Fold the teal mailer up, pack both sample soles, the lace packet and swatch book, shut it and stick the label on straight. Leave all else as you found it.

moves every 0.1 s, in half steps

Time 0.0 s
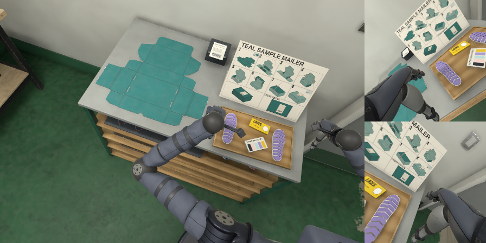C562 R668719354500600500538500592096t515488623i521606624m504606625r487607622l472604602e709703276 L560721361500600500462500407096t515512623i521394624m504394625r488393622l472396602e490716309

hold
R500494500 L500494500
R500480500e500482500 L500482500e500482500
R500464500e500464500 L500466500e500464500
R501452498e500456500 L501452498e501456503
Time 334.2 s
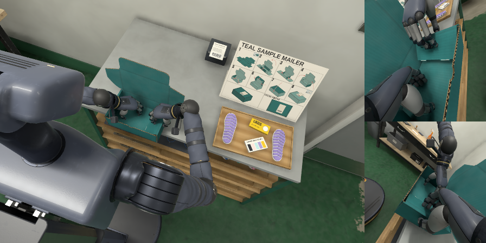C562 R501743371495600502406495534031t515524624i521569625m504571625r488567622l472568609e543707290 L467755387500600501409501458054t514490624i521420625m504421625r487419622l473418609e368685373

R500536504496500490500t500501500i500501500
R501536503497500497500
R502534501
R503534503
R503526503t500501500
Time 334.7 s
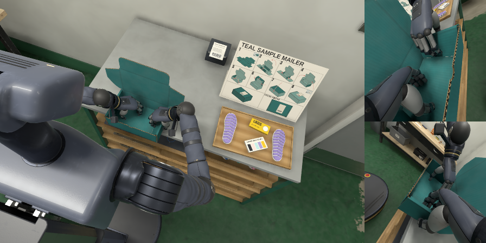C562 R501751371500600499406500533033t515523624i521570625m504572625r488568622l472568609e541708291 L467755387501600501409501458054t514490624i521420625m504421625r487419622l473418609e368685373

hold
hold
hold
R504506502t501511498i500495499m500498500r500498499
R506506501t501515496i500493498m500496499r500497499
R506504501t501516496i500492498m500495499l500499500
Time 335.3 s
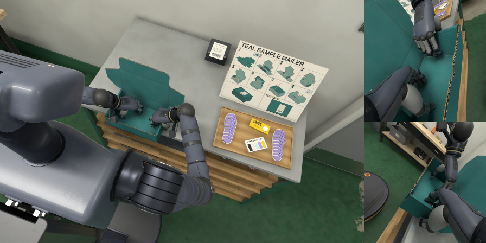C562 R502753371500600500406500534027t515527624i521568625m504570625r488567621l472568609e541708290 L467755387501600500409501458054t514490624i521420625m504421625r487419622l473418609e368685373

R506504502t502514496i500492498l500498500
R506502502502500505500t502514496i499491498m500496499r500497499
R508502501504500510500t502515496i499490498r500496499
R509502499504500515500t502515496m500496499
R511500500504500517500t502516495i500489497m500495499
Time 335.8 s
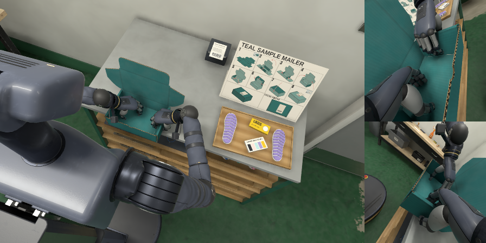C562 R502753371495600502406494533023t515530623i521568625m504568624r487567621l472566609e542708288 L467755387501600500409501458054t515490624i521420625m504421625r487419622l473418609e368685373

R511502500506500518500t502516495i500487496m500494498r501495499l501499500
R511502500506502516500t502517495i500486496m500493498r501494498
R511500500502502510500t502517495i499485496m500492498r501493498l500498500
Rt502517495i499485496
R503500503497500492500t502517494i499485496m501493498l500497499
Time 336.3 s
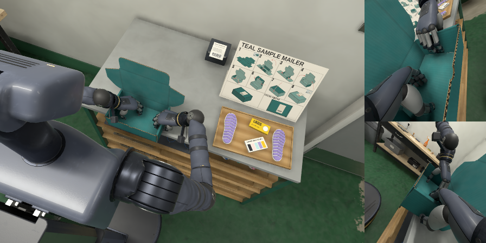C562 R504753370482598505407482533015t515535622i521564625m504565624r488565621l472565609e542708285 L467755387501600500409501458054t515490624i521420625m504421625r487419622l473418609e368685373

R500502504494500482500t503518494i500485496m501493498r500495499l501497499
R500504504492500477500t503520493i500485495m500493498r500495499
R498506504491500475500t503522492i499485495m500493498l500499500
R498508504491502476500t503523490i499484494m500492497r500495499
R500508504492502479500t503525489i499484494
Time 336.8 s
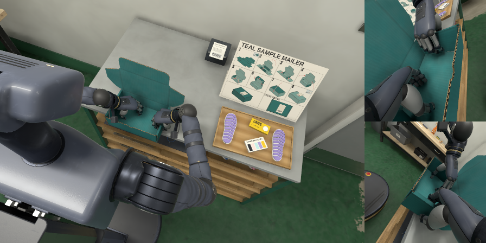C562 R503753370502600499406502534012t515535623i521561624m504562624r488562621l472563609e543707290 L467755387501600501409501458054t515490624i521420625m504421625r487419622l473418609e368685373

R501508503495500487500t503527488i499484494m500493498
hold
R498504504498500499500t503526488i500487495m500496499r500499500l500499500
Rt504527487i500486495m500495498
R498504506498500499500t504528486i500485494m500494498r500498500
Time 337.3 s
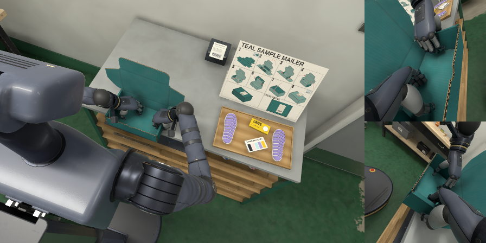C562 R504753370508600497406509534004t515539622i521557623m504558623r488559620l472562609e543707291 L467755387500600501409501458054t514490624i521420625m504422625r487419622l473418609e368685373

R496508505497500492500t504529486i499484494m500493498r500497499l500499500
R496512505494500482500t504530484i499483493
R496516505492500479500t504532483m501493497
R496518505490500478500
R497522503492500483500t505534482i498483493m501493497l500499500
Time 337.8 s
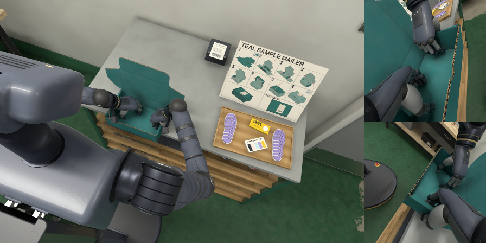C562 R504754370523597492409524533004t515537623i522556623m504557622r488557620l472561609e541707296 L467755387500600501409501458054t514490624i521420625m504421625r487419622l473418609e368685373

R499522502494500489500t505536480
R499522502t506538478i499483492
R501522503
hold
Lt501493500i501503500
Rt504531485i503485494m500495498l500499500
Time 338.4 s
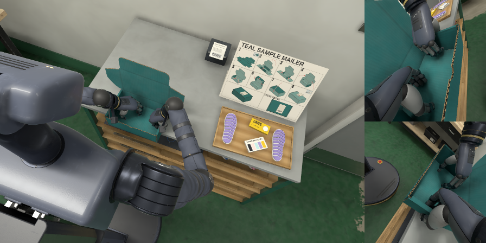C562 R504754370527596491410528533004t515537623i517555623m505557622r488557620l472560609e541707298 L467755386500600501409501458054t514490624i520420625m504421625r487419622l473418609e368685373

R501518503t501511496i501495498m500498499
R501516503t500499500i499501500m500501500r500501500l500501500
R502512501499500502500t500498500i498502500m500502500r500503500l500503500
R504508502500500504500t500498500i499503501m500504501r500504500l500505500
R503504503500500504500t500497500i499504500m500504501r500504500l500505500
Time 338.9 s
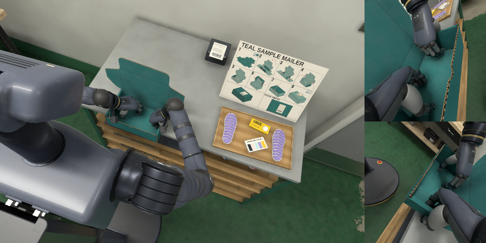C562 R504755370525596491409527533010t515534623i517558623m505559622r488559620l472562609e541707297 L467755387500600500409501458054t514490624i521420625m504422625r487419622l473418609e368685373

R501502503i499503500m500501500 Lt501491500
Ri499500500
Rt500498500i500499500r500501500l500501500
Rt500497500i501502501m500502501r500503501l500502500
Rt500497501i502504501m500504502
R500504504i502505501m500504502r500503502l500502500
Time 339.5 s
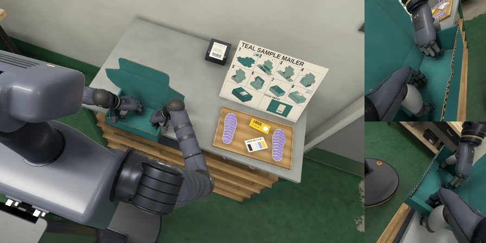C562 R504755370524597491409526533018t514529623i518561624m504562624r488564620l472567609e541707296 L467755387500600500409501458054t514490624i521420625m504422625r487419622l473418609e368685373

Ri503505501r500502501
hold
Rt501500500i502505502m500502501
hold
Ri501505502
R502506501501500507500t500495500i501512501m500507500r500505500l500505500
R503504499507500520500i502514501m499508500e499506476
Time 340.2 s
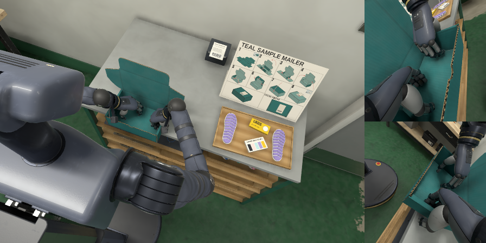C562 R504754371520598493408522533026t515526624i521566625m504568625r487569621l472571609e541707296 L467755387500600500409501458054t514490624i521420625m504422625r487419622l473418609e368685373

R504502500508500527500i502515501m499508500r500504500
R506500501509500525500t500498500i501511501m500502500r500502500
R508498501508500521500i500503500m500499500
R506494502504500515500i499495500
R503488503502500510500i499493499
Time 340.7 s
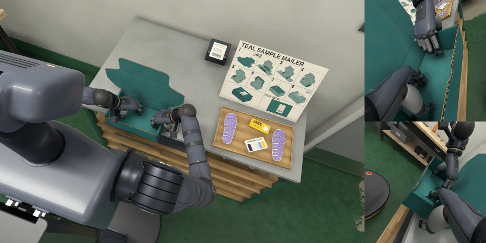C562 R504753370502600499406502534036t515523624i522576626m504572625r487572621l472573609e542708289 L467755387500600500409501458054t514490624i521420625m504422625r487419622l473418609e368685373

R501476503
R501462503
R501450503i499499500
R501444503
R503440503
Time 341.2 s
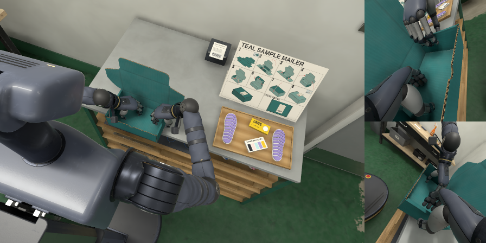C562 R504740370500600500406500534033t515523624i521571625m504571625r487572621l472573609e545706290 L467755387500600500409501458054t514490624i521420625m504422625r487419622l473418609e368685373

R513450501
R527470494
R529490493
R520510498
R510522502
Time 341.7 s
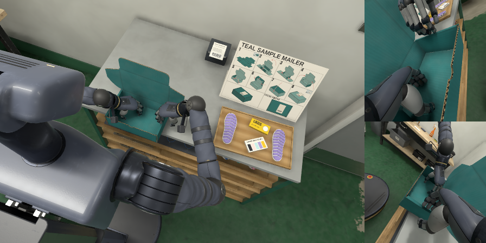C562 R509735368500600500406500534033t515523624i521571625m504571625r487572621l472573609e549703289 L467755387500600501409501458054t514490624i521420625m504422625r487419622l473418609e368685373

R503524503
R501528503
R504534502m500501502
R504538500i501502501
R506540501m500503504 Lt501494500i500503500
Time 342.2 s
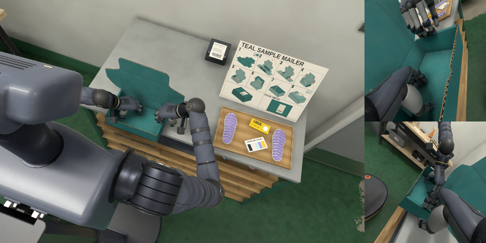C562 R508737369498600502406497534030t515523624i521568624m504567622r487572621l472573609e549704289 L467755386501600501409501458053t514489624i521420625m504421625r487419622l473418609e368685373

Ri501504502m500505505
R509540499i500506502 Li500502500
Rm500508506 Lt501495500
Ri500508502
Ri500503501m500509507
Ri500499500m499510508
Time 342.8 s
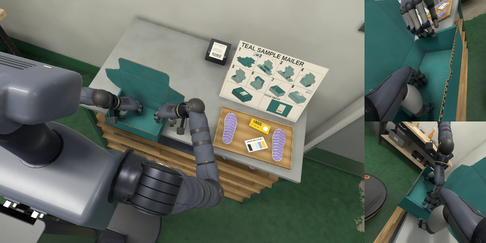C562 R507737369498600503406497534032t515523624i521574626m505566621r487572621l472573609e548704288 L467755386501600501409501458053t514489624i520419625m504421625r487419622l473418609e368685373

Ri500497499m499511508
R512522497t500493500i500504499m499521508r500507500l500507500
R514498497493500497500m499523508e502500501
R516472498497500507500m499523507r500505500
R517450501503500519500m500515503
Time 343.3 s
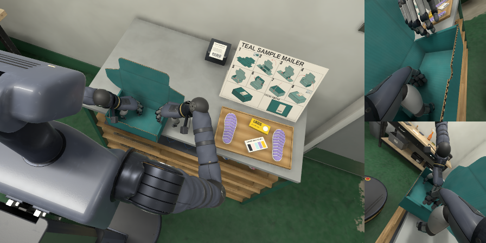C562 R510732368494600502406493534052t515516624i521578625m503589629r487578621l472580609e549704288 L467756386501600500409501458054t514491624i520421625m504422625r487419622l473418609e368685373

R529432497511500535500m500494498
R544430493519500558500m501489497
R553434494523500569500m500490497e491508466
R550440500521500563500
R534448508514500549500m500498499
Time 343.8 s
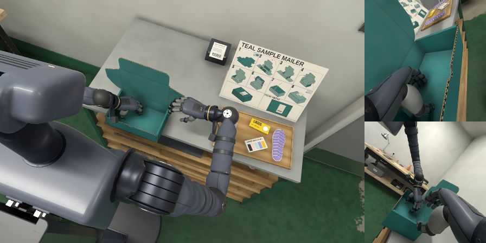C562 R519714367449584518421446529047t515516624i521578625m504578626r487578621l472580609e550704281 L467756386501600501409501458054t514490624i520421625m504422625r487419622l473418609e368685373

R519454517505502535500
R511456520495506526500
R510458522487512525500
R509462524479516528500
R511464526471520531500
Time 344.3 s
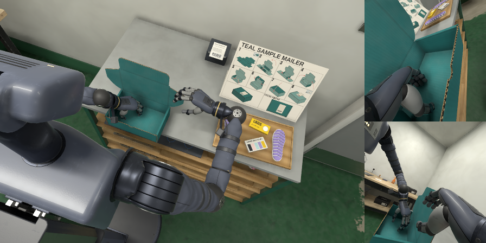C562 R522700372427566518445428542047t515516624i521578625m504578625r487578621l472580609e548705284 L467756386501600501409501458054t514490624i520421625m504422625r487419622l473418609e368685373

R509466530464526534500
R508468532458530538500
R506472531451532542500
R506476533444536544500
R502480536437540545500
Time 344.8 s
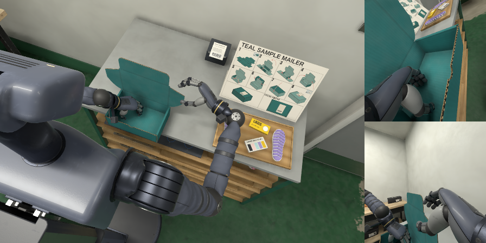C562 R523690380411543518490445583047t515516624i521578625m504578625r487578621l472580609e547706281 L467756386501600500409501458054t514490624i520421625m504422625r487419622l473418609e368685373

R499484539434542548500
R499488539435540546500
R497492538439536541500e545466476
R494496534446532536500e553460483
R497500523466520523500
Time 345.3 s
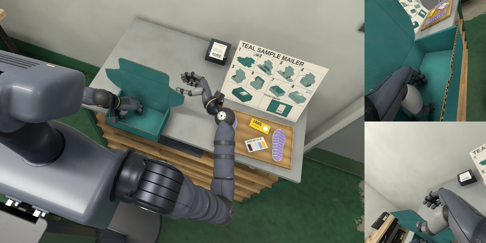C562 R521686389407521531532500595047t515516624i521578625m504578625r487578621l472580609e555700274 L467756386501600501409501458054t514490624i520421625m504422625r487419622l473418609e368685373

hold
hold
hold
R479508513
R458512521
